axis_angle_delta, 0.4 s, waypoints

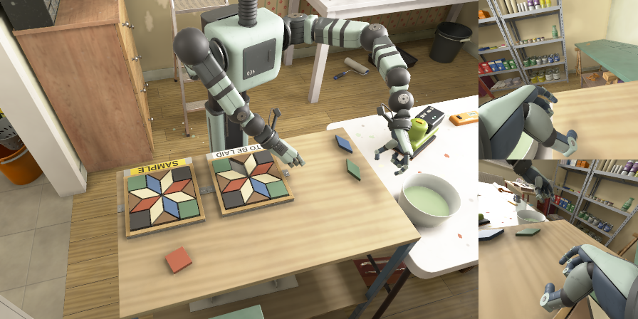R 470 -94 58, -6 52 -85, 99 10 0, 27, tips 13 12 91, 14 66 92, 5 37 62, -8 34 55. L 684 77 114, 0 -64 -77, -100 0 0, 40, tips 13 -3 97, 12 -76 99, 5 -37 62, -8 -34 55. Base. Camera 1001 -658 874, -57 37 -73, 55 83 -1

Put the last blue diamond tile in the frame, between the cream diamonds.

right position: 0.3 11.0 0.1; rotation: -0.06 -0.02 1.00 24.9; thumb: 0.0 0.1 0.0; index: 0.0 0.0 0.0; middle: 0.0 0.0 0.0; ring: 0.0 0.0 -0.1
left position: 0.0 0.1 0.0; gripper: 4.0; thumb: 0.0 0.0 -0.1; index: 0.1 -0.1 0.0; middle: 0.0 0.0 0.0; ring: 0.0 0.0 0.0
base: 0.0 0.0 0.0
